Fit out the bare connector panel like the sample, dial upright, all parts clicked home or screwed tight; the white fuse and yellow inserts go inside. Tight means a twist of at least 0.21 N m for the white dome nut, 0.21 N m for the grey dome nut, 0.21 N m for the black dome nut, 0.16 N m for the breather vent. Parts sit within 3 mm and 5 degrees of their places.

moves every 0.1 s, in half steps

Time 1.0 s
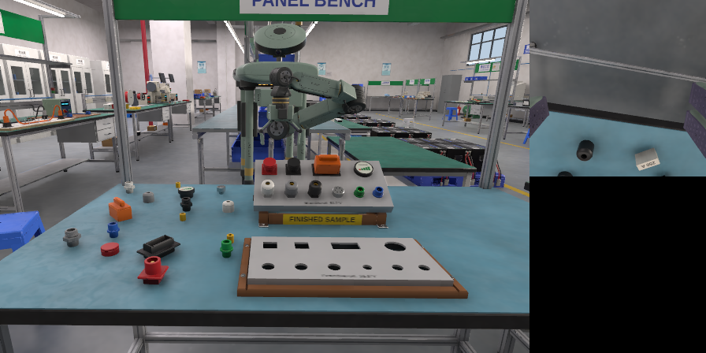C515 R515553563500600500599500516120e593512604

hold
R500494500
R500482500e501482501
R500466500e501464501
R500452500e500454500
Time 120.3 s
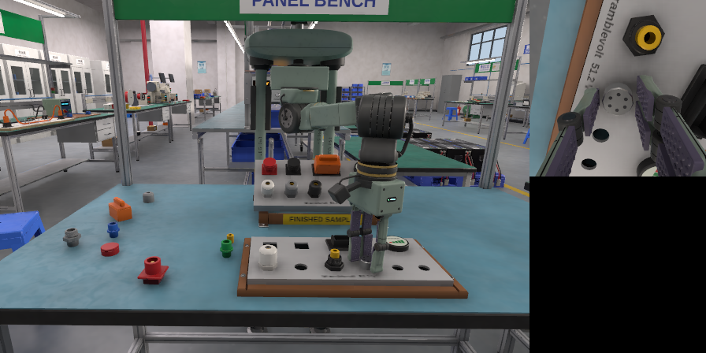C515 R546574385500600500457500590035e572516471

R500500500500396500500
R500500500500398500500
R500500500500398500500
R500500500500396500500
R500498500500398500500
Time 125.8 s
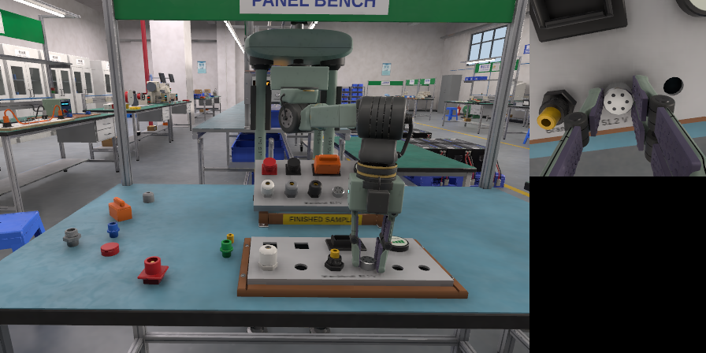C515 R546574385500600500598500482027e572518471

R500500500500488500500
R500500500500452500500
R500500500500414500500
R500500500500396500500
R500500500500392500500
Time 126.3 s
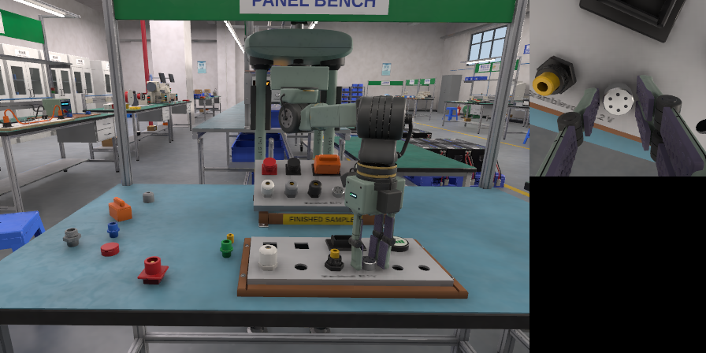C515 R546574385500600500589500546035e572517471

R500500500500392500500
R499500499500394500500
R499500499500394500500
R500500500500394500500
R501500501500392500500
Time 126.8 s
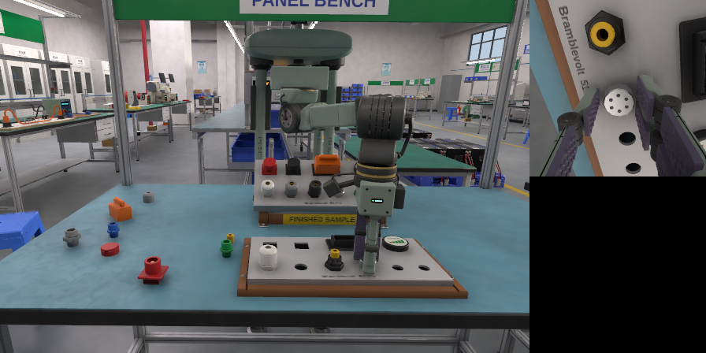C515 R546574385500600500509500600035e572516471

R501498501500392500500
R500500500500394500500
R500500500500392500500
R500500500500394500500
R500500500500394500500
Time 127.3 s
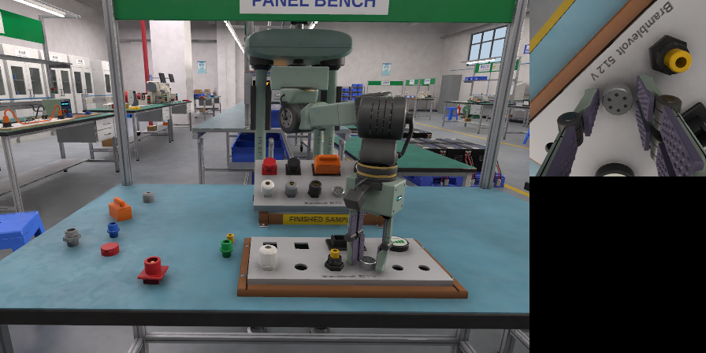C515 R546574385500600500427500569035e572515471

R500500500500394500500
R500500500500392500490
R500498500500394500500
R500498500500400500500
R500500500500440500500
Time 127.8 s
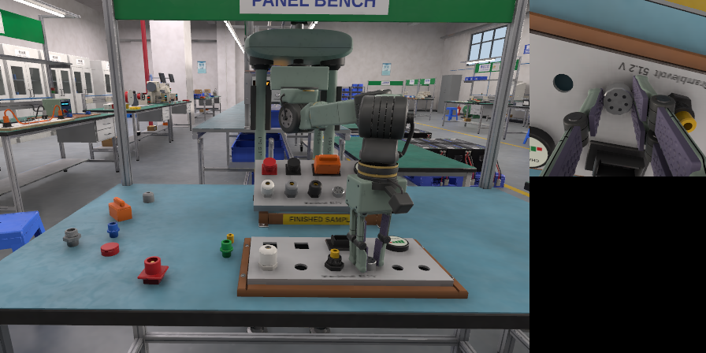C515 R546574385500600500404500473028e571514471

R497502500500488500500
R497502500500544500500
R499502501500586500492
R499502501500604500500
R499502501500608500500
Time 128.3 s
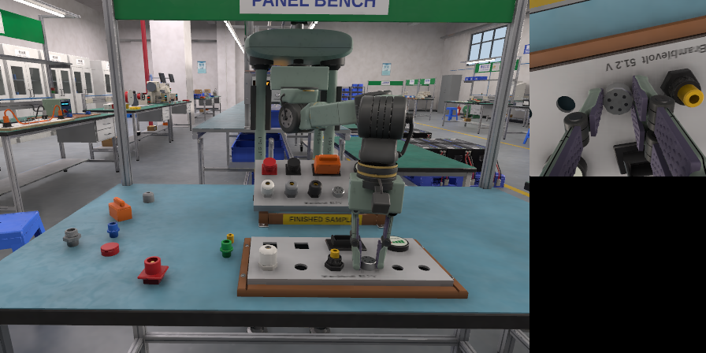C515 R546574385500600500405500530027e572514471

R499502501500610500500
R499502501500610500500
R500502500500606500500
R500502500500606500504
R500502500500606500500
